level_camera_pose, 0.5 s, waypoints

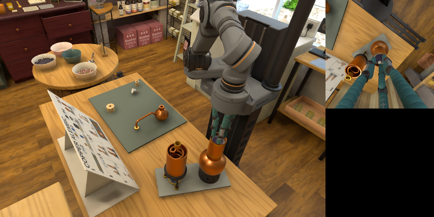R 194 557 488, 1 100 -1, 94 0 34, 24. Base. Camera 1641, 1 67 74, 100 -1 0
R549639372501600499594500534024 B500500500

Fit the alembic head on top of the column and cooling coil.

R547633376500600498594501534024
